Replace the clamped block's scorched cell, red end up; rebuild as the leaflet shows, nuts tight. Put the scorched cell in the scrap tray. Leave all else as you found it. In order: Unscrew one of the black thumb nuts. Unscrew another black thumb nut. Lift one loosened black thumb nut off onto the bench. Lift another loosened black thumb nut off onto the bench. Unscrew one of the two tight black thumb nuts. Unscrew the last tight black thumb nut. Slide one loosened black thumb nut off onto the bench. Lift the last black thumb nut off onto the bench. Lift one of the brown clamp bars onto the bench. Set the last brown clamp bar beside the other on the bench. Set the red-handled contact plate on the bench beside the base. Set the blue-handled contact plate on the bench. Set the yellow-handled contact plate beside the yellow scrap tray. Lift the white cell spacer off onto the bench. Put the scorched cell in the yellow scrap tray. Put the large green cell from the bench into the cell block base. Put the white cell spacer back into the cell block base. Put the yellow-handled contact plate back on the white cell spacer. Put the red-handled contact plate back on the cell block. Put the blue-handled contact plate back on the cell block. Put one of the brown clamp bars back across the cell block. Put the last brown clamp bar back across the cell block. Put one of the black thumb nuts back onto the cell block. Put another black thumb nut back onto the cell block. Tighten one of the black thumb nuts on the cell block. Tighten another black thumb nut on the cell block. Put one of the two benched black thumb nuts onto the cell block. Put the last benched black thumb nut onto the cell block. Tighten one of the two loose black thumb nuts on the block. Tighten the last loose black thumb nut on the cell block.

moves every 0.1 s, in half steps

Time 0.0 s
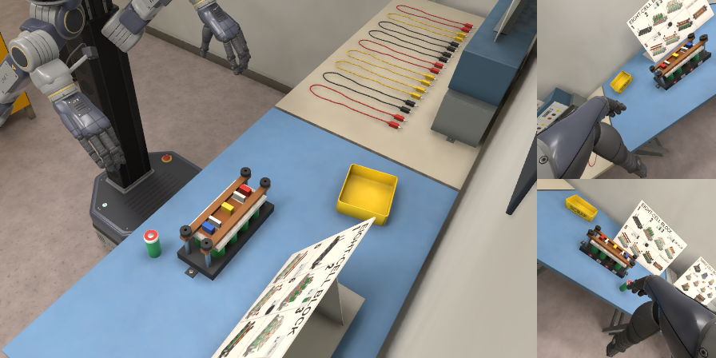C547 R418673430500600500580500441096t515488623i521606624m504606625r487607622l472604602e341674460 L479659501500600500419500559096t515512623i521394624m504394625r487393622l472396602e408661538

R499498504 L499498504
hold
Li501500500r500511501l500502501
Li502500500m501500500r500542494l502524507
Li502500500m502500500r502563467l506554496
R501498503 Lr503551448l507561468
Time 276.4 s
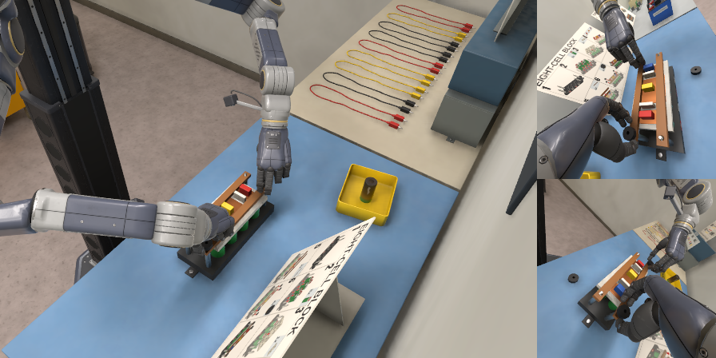C547 R479694383500600500530500595030t515524624i524570625m506570625r490540566l478540559e399632350 L510693428500600500494500600031t515476624i524430625m507430626r490459566l479460559e503640532

R498498499500408500500 L500500504501410498500
R497500501500402500500e602470523 L499502504501402498500
R498500499498396499500 L498502506501394498500
R500500500498392499500e602466540 L496502505501388498500
R497500501498388499500 L495502502503386499500
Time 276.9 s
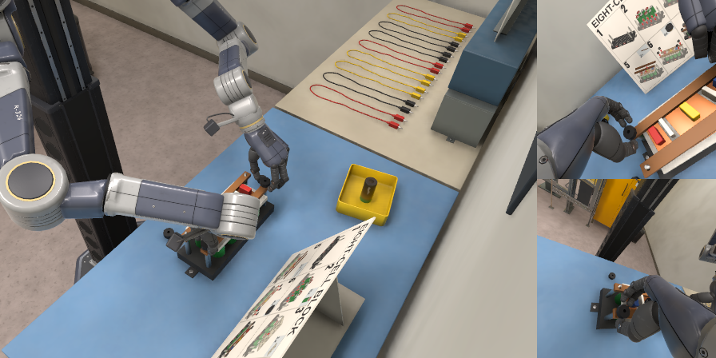C547 R479694383500600500440500580030t515524624i524570625m506570625r490540566l478540559e426624357 L510693428500600499415501553031t515476624i524430625m507430626r490459566l479460559e487660520

R498500499498386499500e577472546 L495504502503386499500e488524384
R498502499498386499500 L497504501503386499500
R498500499497416501500 L499500502503414499500
R497498501499464502500 L495500502504460501500
R497500501500492500500 L495500502
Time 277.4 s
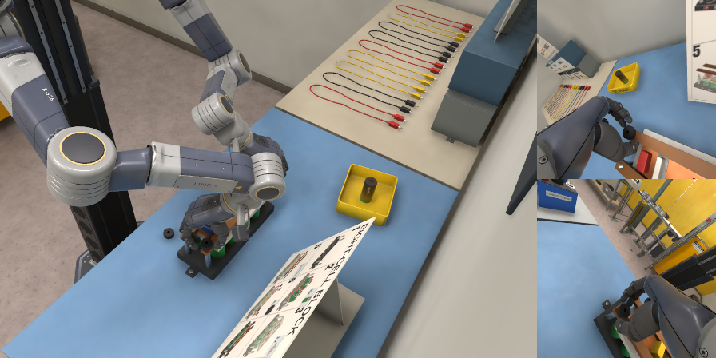C547 R480694383500600500401500511030t515524624i524570625m506570625r490540566l478540559e438619364 L510694428500600500403500474031t515476624i524430625m507430626r490459566l479460559e485663497

hold
hold
hold
R499498502t500503500i499496500m500495500 L499500502t500495500i500505500m500506500
L499500502500502500500
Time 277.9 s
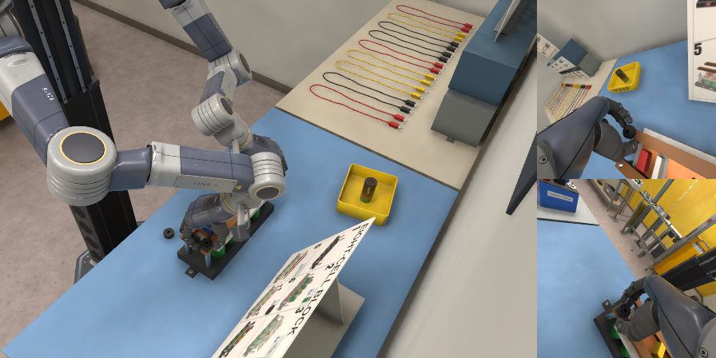C547 R480694383500600500401500511027t515526624i524568625m506567625r490540566l478540559e438619364 L510694428500600501403500474026t515474625i524433626m507433626r490459566l479460559e485663497

R497498501500502500500t500503501i500496500m500495500 Lt500495500i500505500m500506500
R497498501t500503501i500496500m500495500 Lt500495500i500505500m500506500
Rt500503500i500496500m500495500 L499500502t499500500i500505500m500506499
Rt500499500i500496500m500495500 L497500501500502500500t500498499i500502499m500503498
R497498501498502499500i500498500m500500499 Lt500491497i499503498m499504497r500500498l500500499
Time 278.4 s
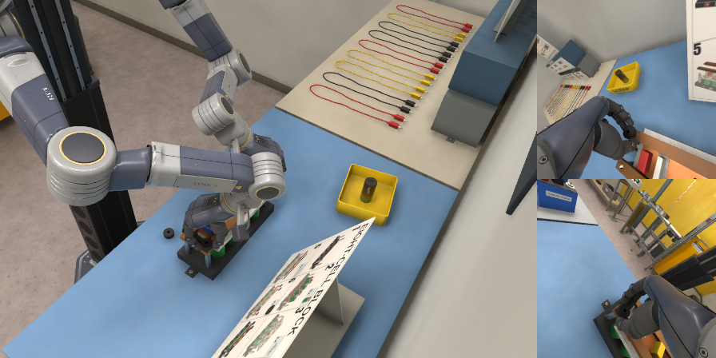C547 R479694383500600500401500512021t515527625i524563625m506562626r490540566l478540559e438619364 L510694429500600500403500476020t515472625i524437626m507437626r490459566l479460559e485663497

R497498501498510499500t500507498m500497498e502498501 L496500500500510500500t501485496i499505498m499505497r500500497l500500497
R499498502500550500500t501514497i499496499m500495498r500500497l501500498 L497498501500550500500t501485496i499507498m499507497e501502549
R499498502500594500500t501517496i499494498m500492497e466518477 L497498503500592500500t501487496r500500497e500502592
R499498502500612500500t502513497i499495498r500500497l501500497 L499498504500612500500r500500497l501499498e502492610
R497498501501614498500t501509497i499496498m499493497r500500497 L499498504500614500500l501499498e516474606
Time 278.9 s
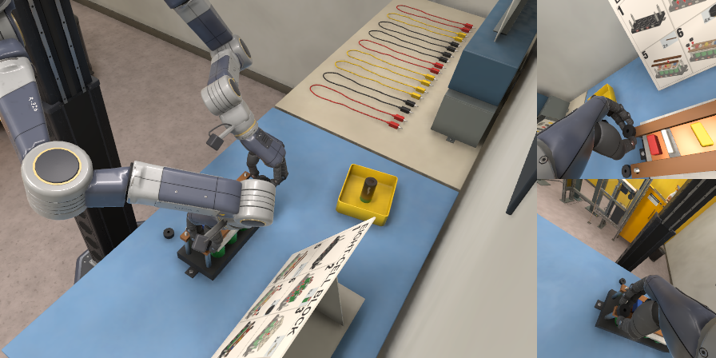C547 R480694383500600499432500573018t515529624i524562625m507563626r490540563l479540556e431622359 L510694429500600501410500544018t516469624i524436625m506438625r490459561l479460555e485663514

R497498503501612498500t501509498l500500498 L499498502500612500500r500500497l501499498
R499498504501608498500i499496499r500500497l500500498e403532464 L500496500499610502500e560426578
R499496502500602500500m500494498r500500497l500500498 L500496500499604502500r500499497l500500498
R499496502500594500500e404524481 L500496500499594502500
R499498502501588498500t501511497r500501498l500501498 L500496500499588502500r500499498l500500498
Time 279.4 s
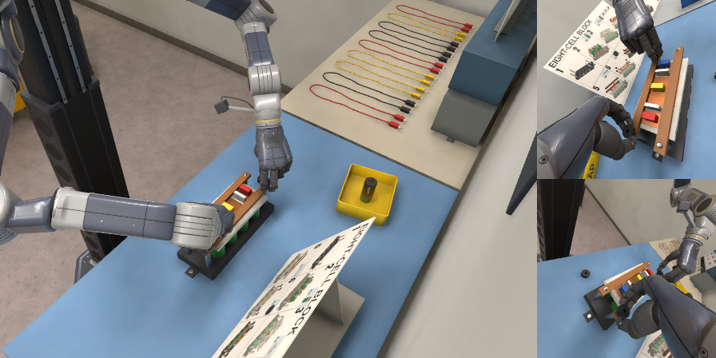C547 R480694383500600499522501598019t515528625i523562625m506562625r490540559l479540554e405631351 L510694429500600501485499599017t516469624i524437625m506438625r490459558l479459553e500644532

R499498504501586498500e419518495 L498496499499586502500
R499498504501586498500 L498496499497584501500e535466468
R499496502501586498500r499501499l500501499 L496496499497586501500t499488497i498507498r500499499l500499499
R499496502500586500500t501513497 L496496499500588500500
R499498502502584501500t502515496i499495499m500493497r500501499l500501499e454532519 L496496499500586500500
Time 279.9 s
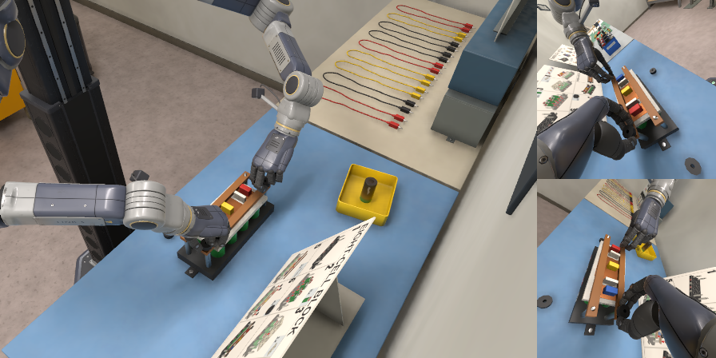C547 R480694383499600499586501551018t514528624i523562625m506562626r490541557l478541552e385634350 L510694428501600501562499579018t516470624i523437625m506438625r490458556l478458551e510634523

R499498502503584499500m500492497r500501499e463554535 L497496501499586502500
R497498501500588500500 L497496501500588500500t499486496m501505498r499499499
R497498501498590499500r500501499 L497498501500590500500t499487496i499506498
R496500500498596499500 L497498501500596500500m500504499e513468396
R495500502499606502500 L497498501500604500500t499486496
